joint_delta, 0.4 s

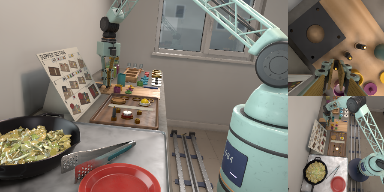R joints 55 52 80 0 48 4, 554 -754 62, 0 0 -100, -86 -51 0, 12. Torso joints 145. Base. Camera 596 599 385, -20 -94 -28, -98 18 9

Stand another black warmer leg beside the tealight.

R497471514500514503495 B500500500
